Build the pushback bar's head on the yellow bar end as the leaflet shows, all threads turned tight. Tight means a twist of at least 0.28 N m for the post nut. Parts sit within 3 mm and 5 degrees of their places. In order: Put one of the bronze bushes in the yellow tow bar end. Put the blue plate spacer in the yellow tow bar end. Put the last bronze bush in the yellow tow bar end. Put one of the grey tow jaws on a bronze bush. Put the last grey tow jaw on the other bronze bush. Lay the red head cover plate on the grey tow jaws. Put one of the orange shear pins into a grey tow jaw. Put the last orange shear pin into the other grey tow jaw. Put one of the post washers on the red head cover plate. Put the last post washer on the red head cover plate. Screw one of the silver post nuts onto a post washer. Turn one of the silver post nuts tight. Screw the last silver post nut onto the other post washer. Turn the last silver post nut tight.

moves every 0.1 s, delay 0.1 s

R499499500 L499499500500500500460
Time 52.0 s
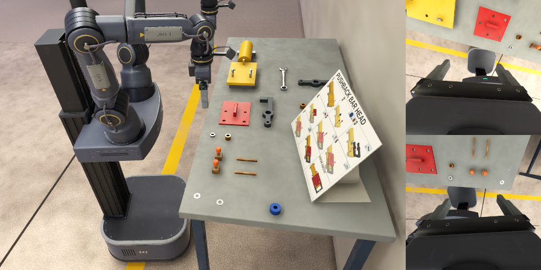C541 R492646469500600500499500400110e419575444 L498644564500600500499500400110e427574595

R493502496500501500500 L500504495500501500460
R484505489500503500500 L502512488500502500460
R471509478500507500500 L503522477500504500500
R460513469500510500500 L505531467500506499461
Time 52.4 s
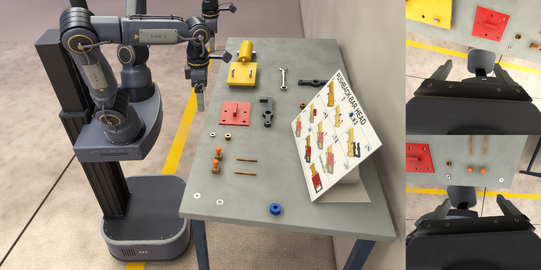C541 R488648465500600500496500400110e415575443 L499648561500600500497500400092e429574594

R453517464500514500500 L507538460500508499500
R449518461500517500500 L509542456500510500500
R449518461500519500500 L509542455500512500500
R448518461500520500500 L509543455499513499500
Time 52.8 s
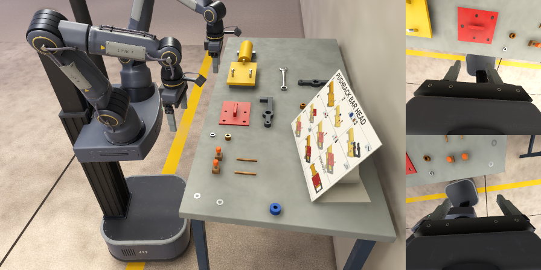C541 R468656449500600500474500403110e395575445 L503665543499600501484501401060e442576585

R447518460500521500500 L509544455499513499500
R448518461499521500500 L509543455499513500500
R448518461499521501500 L509543455500512500500
R449517461499520501500 L509542457500512499500
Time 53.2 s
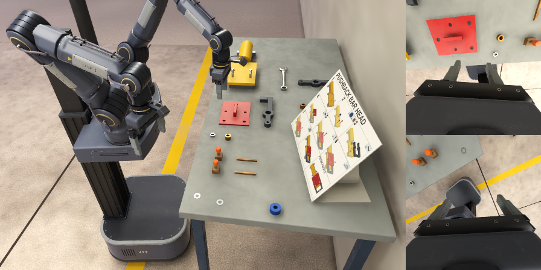C541 R446664431501600501445501416110e377578455 L508684523499600500465500406060e458584571

R449517461499517501500 L509541457499511499500
R451517463499514501500 L508538460499509499500
R459514469499511501500 L507532467499506499500
R470509477499507501500 L505523476500504499500
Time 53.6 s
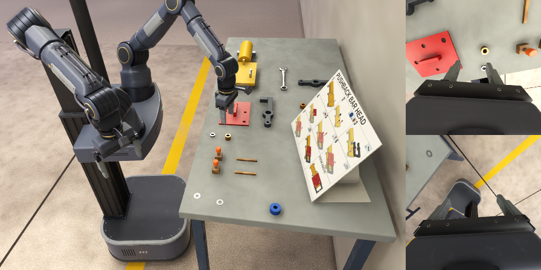C541 R425672415501600501426501432110e373578462 L512702505500600501451500413060e470597556

R482504487499503501500 L503512487
R493501495 L500503496499501500500
L500499501499500500500
R499499501500500500500
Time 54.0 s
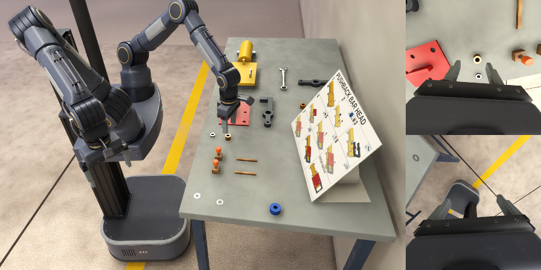C541 R419674410500600500423500436110e375577463 L513707500500600500449500414060e473603550

hold
hold
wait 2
R499498502 L498498502
hold
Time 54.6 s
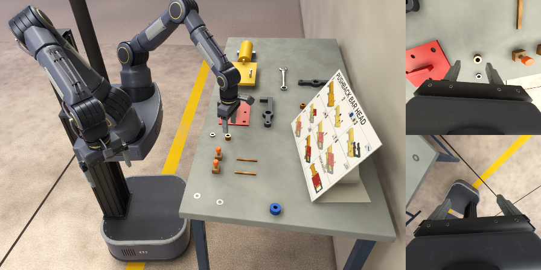C541 R419674410500600500423500436110e375577462 L513707500500600500449500414060e473602550

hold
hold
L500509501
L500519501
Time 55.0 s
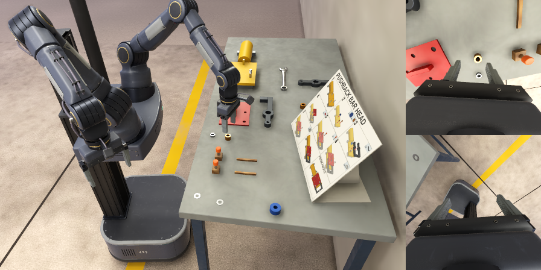C541 R419674410500600500423500436110e375577463 L513707500500600500449500414060e473602550

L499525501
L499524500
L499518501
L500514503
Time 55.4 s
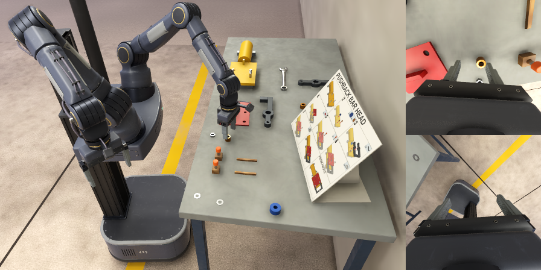C541 R419674410500600500423500436110e375577463 L513715500500600500449500414060e476607547

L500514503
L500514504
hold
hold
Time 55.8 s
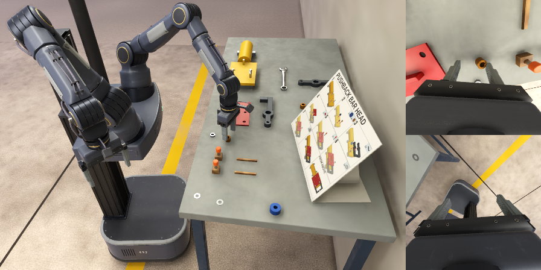C541 R418674410500600500423500436110e375577463 L512716499499600497449497414061e476607548

hold
L502509509505499498500
L502496507505499497500
L500484505
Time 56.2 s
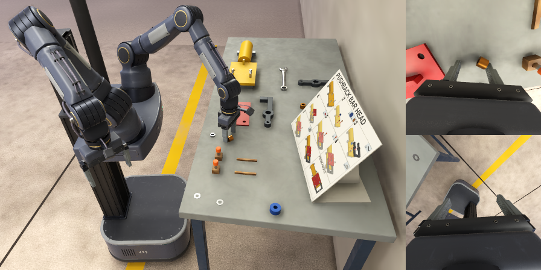C541 R419674410500600500423500436110e375577463 L513720501500600500450500414060e477609547

L500476502
L499478501
L499485501
L499492501
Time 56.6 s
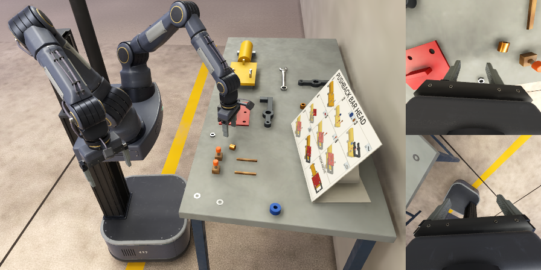C541 R419674410500600500423500436110e375577463 L513712502501600503450503413060e474604547

hold
hold
hold
hold
L499491500498501501500
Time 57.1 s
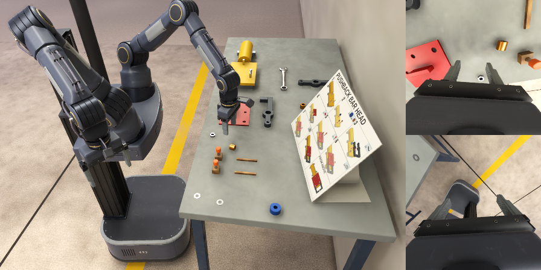C541 R419674410500600500423500436110e375577463 L513710502501600503450503413060e473604548

L498484499497501501500
L498489498498500501500
L497499497499500501500
L498503498
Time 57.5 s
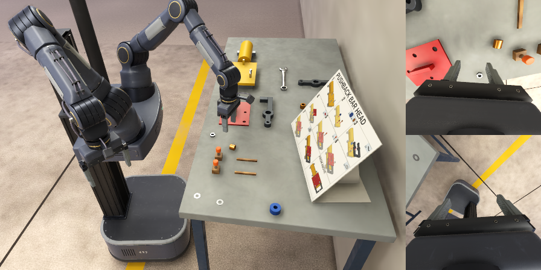C541 R419674410500600500423500436110e375577463 L513706501500600500450500414060e473602550

hold
hold
hold
L493498493500506499500
L485498484500512499500
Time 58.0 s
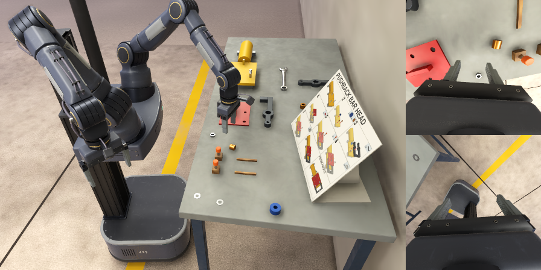C541 R419674410500600500423500436110e375577463 L513707500499600500449500414060e473602550

L478497473500522499500
L475496466500532500500
L477496461500539500500
L483496458500542500500
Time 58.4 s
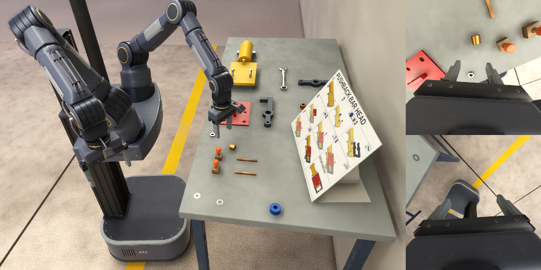C541 R419674410500600500423500436110e375577463 L505706489500600500425500434060e471603545

L492496456500543500500
L501497456500543500500
L508502460500538500500
L511509464500532500500
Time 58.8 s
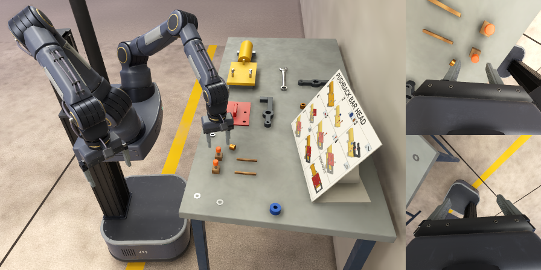C541 R419674410500600500423500436110e375577463 L502705470500600500400500491060e473612535

L508520477499521500500
L504529489499512500500
L502529497
L500523500
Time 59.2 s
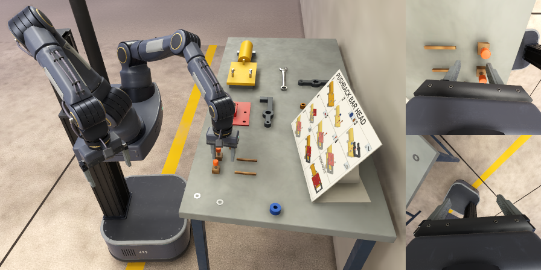C541 R419674410500600500423500436110e375577463 L505713459500600500403499526060e474626525

L500512501
L499504501500500499500
hold
hold
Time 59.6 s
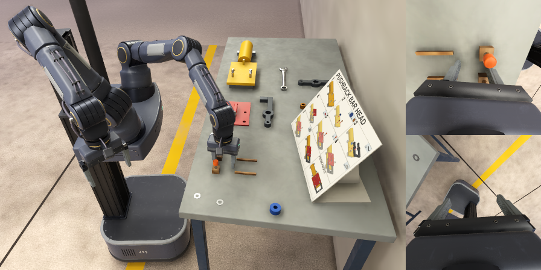C541 R419674410500600500423500436110e375577463 L506720459500600500404500527060e475630524

L499499501500500500460
L499499501500500500460
L499499501499500500460
hold
L500499501500500500500
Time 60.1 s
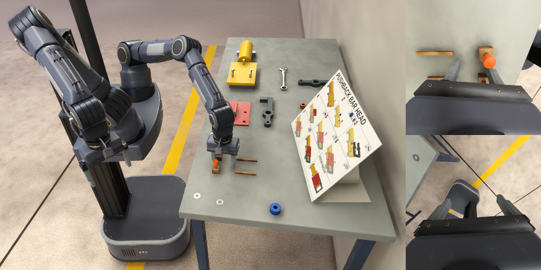C541 R419674410500600500423500436110e375577463 L505719459500600500404500527053e475630524

L499499501500500500460
L499499501500500500469
hold
hold
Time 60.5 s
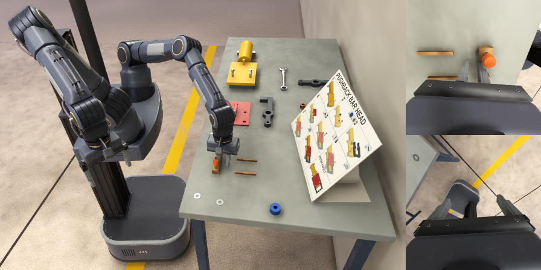C541 R419674410500600500423500436110e375577463 L506719459500600500404500527016e475630524

hold
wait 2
L499500501500500500540
L499500501500500500540
L499499501500500500540
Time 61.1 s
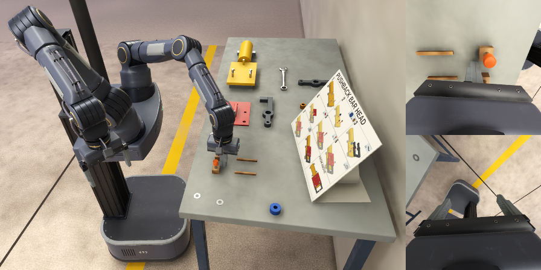C541 R419674410500600500423500436110e375577463 L506719459500600500404500527000e475630524

L499498501500500500540
L499499501500500500540
L499499501500500500540
L499499501500500500532
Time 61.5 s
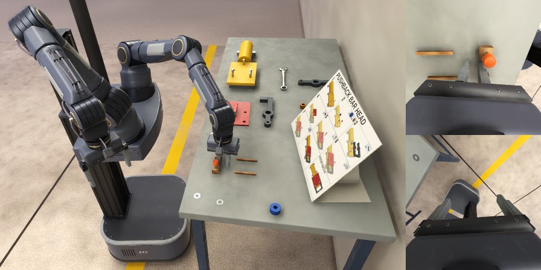C541 R419674410500600500423500436110e375577463 L505719459500600500404500527028e475630524

hold
hold
hold
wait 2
L500492501
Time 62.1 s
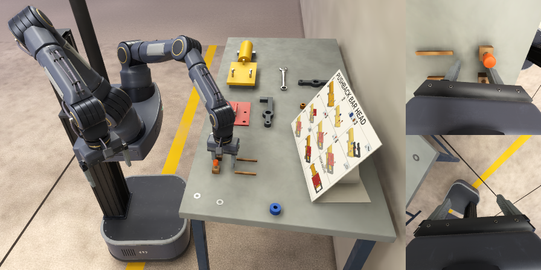C541 R419674410500600500423500436110e375577463 L505719459500600500404500527060e475630524

L500484501
L499477500
L498474501
L499477501
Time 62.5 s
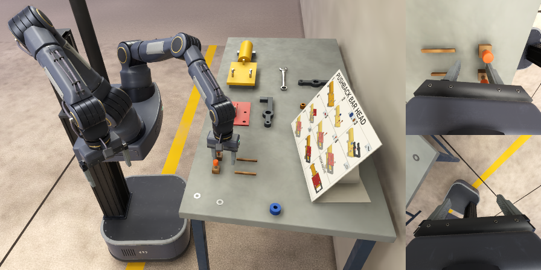C541 R419674410500600500423500436110e375577463 L506714459500600500404500527060e474627525

L499485501
L499493501
hold
hold
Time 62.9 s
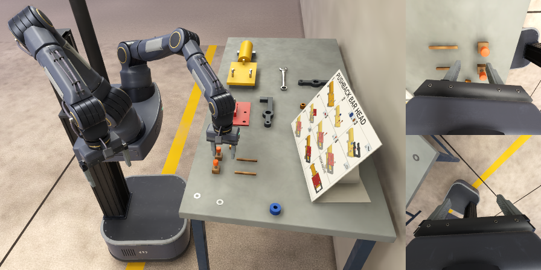C541 R419674410500600500423500436110e375577463 L506707459500600500404500527060e473623526

hold
L494499507500500500480
L489499513500502500500e504488514
L489499513499509499500
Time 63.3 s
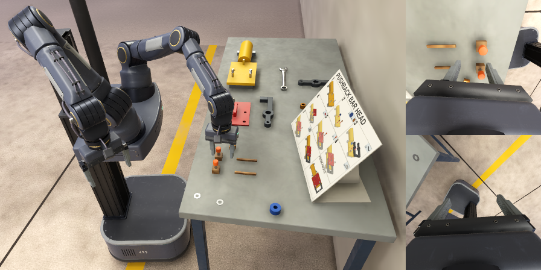C541 R419674410500600500423500436110e375577463 L504707460500600500404500527060e473622527

L491500511500517500500
L492500510500525500500
L492499509500529500500
L492499509500525500500
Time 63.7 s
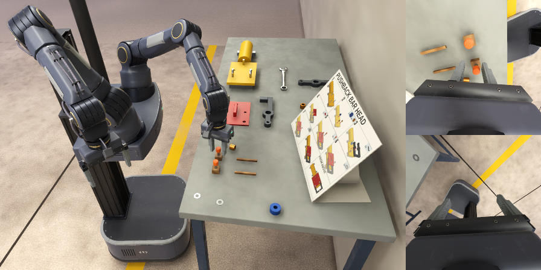C541 R419674410500600500423500436110e375577463 L500707465500600500416500554040e475618532

L494499507500517500500
L497499505500509500500
L498499502500503500500
hold
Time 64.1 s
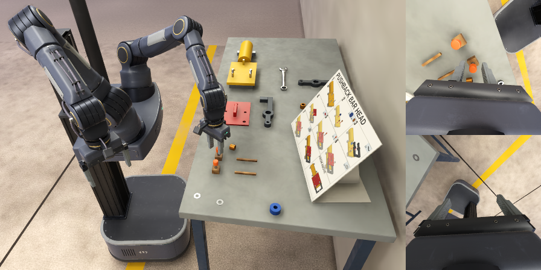C541 R419674410500600500423500436110e375577463 L498707467500600500430500571040e476617536

hold
hold
L498509500
L498519498
L498524498
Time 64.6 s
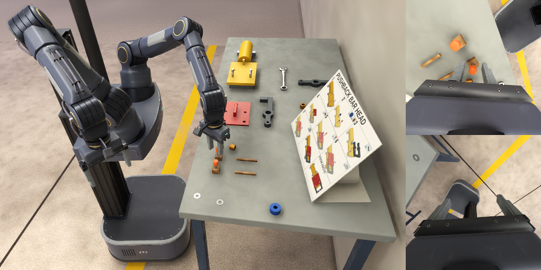C541 R419674410500600500423500436110e375577463 L498710467500600500430500571040e476617535

L499523500
L499517501
L499511501
hold
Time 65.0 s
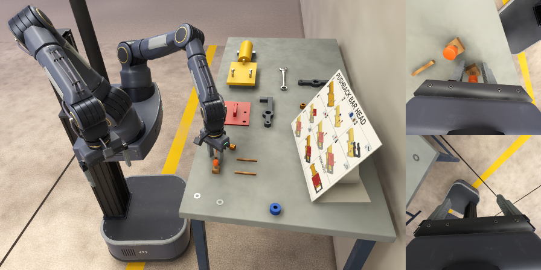C541 R419674410500600500423500436110e375577463 L498719466500600500430500571040e478623533

hold
hold
L499492501
L499484501
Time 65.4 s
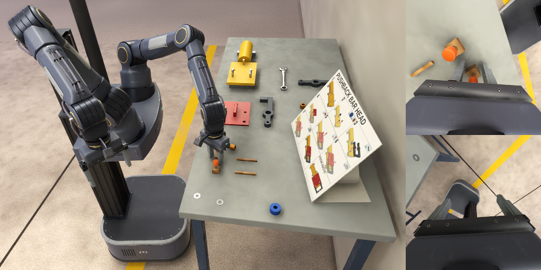C541 R419674410500600500423500436110e375577463 L498719466500600500430500571040e478623532

L499477500
L499473500
L499478501
L499485501
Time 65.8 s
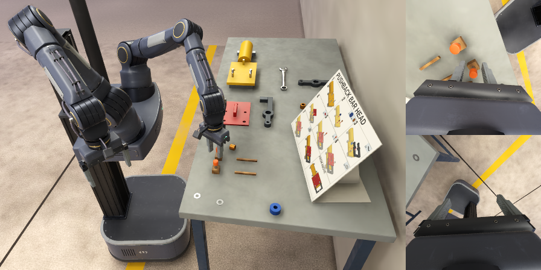C541 R419674410500600500423500436110e375577463 L498709466500600500430501571040e476619534

L500493501
L500497501
hold
hold
L499498501500500500504
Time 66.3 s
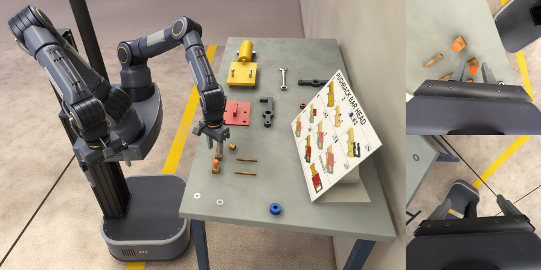C541 R419674410500600500423500436110e375577463 L498707466500600500430500571040e476617535

L499496501
L500492502
L500490503
L501488506502504498500
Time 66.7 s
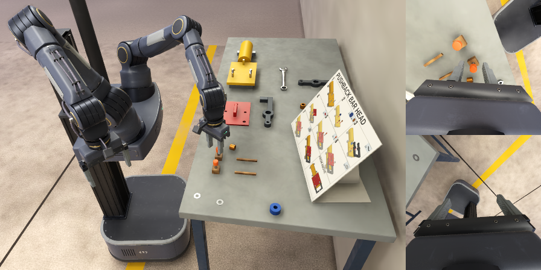C541 R419674410500600500423500436110e375577463 L498705466500600500430500571044e476616535

L502487509504509495500
L505488514507516490500
L507491519510522486500
L509495521510525483500e489483503
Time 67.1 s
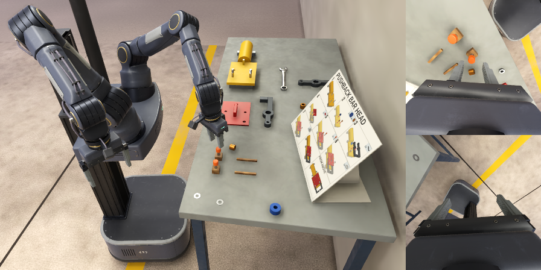C541 R419674410500600500423500436110e375577463 L500700471511599507443501582044e473611536

L510497522509527480500e488481507
L511499522506529479500e486477508
L511501521505530477500e484476508
L511503520502530476500
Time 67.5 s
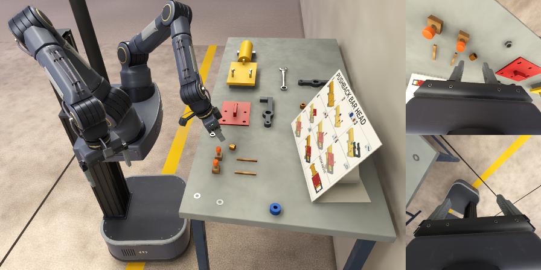C541 R419674410500600500423500436110e375577463 L505699480544590507483501598044e468603538

L510505516499530477500
L507508511498527480500
L503510504497523483500
L503512499496521485500
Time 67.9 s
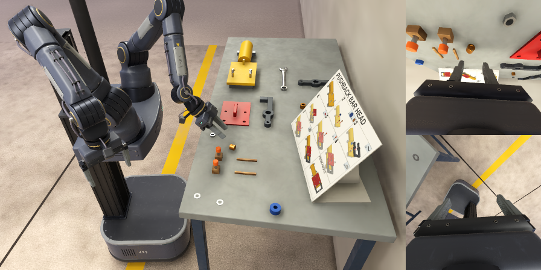C541 R419674410500600500423500436110e375577463 L508703486568571483524500597044e462596540

L505514496495518488500
L507516494495514490500
L508516493497508494500
L508515494
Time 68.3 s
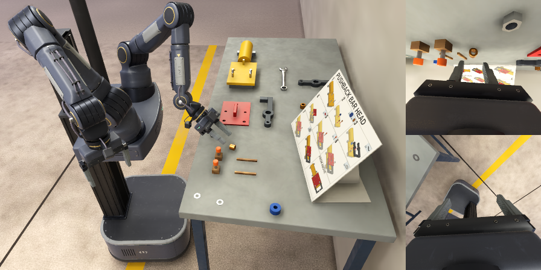C541 R419674410500600500423500436110e375577463 L511710484572558462546500589044e469603540

L508513496
L507512497
L506509497
L504507498
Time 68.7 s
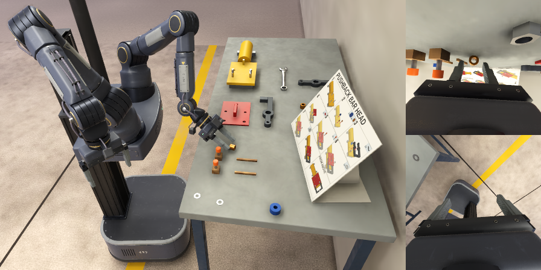C541 R419674410500600500423500436110e375577463 L514716482572557462547499588044e473610538

L503504499
L501503500
L501501500
hold
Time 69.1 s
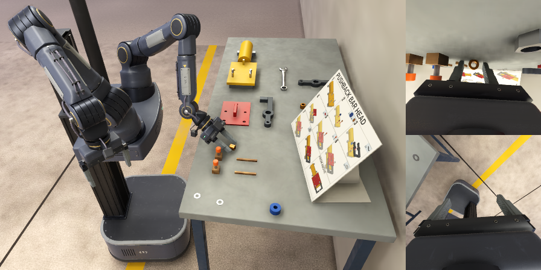C541 R419674410500600500423500436110e375577463 L516718481572557462547499588044e475613537

hold
L499499501499500500460
L499499501499500500460
L499499501500500500460
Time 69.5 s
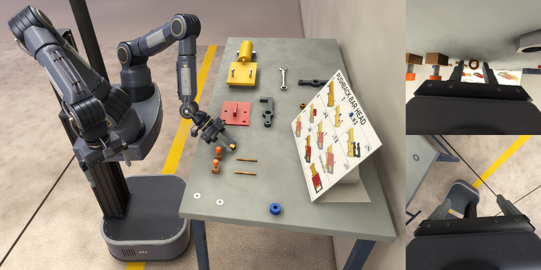C541 R419674410500600500423500436110e375577463 L516718481572557461547500588044e475613537

hold
L499499500500500500466
hold
hold
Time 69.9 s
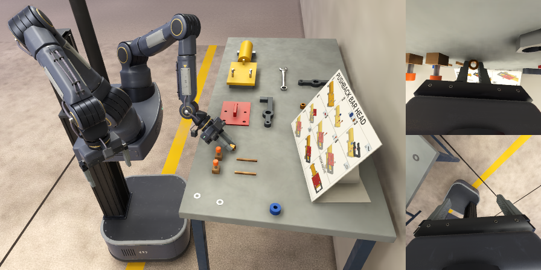C541 R419674410500600500423500436110e375577463 L516718481572557461547500588022e475613537

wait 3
L500498501
hold
L499496501
L499494501
L499492501
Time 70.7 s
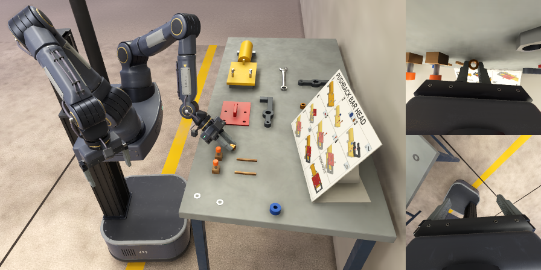C541 R419674410500600500423500436110e375577463 L516717481572557461547500588021e475613537

L499492502
L499491502501497503500
L500490503503493506500
L500491505505489510500
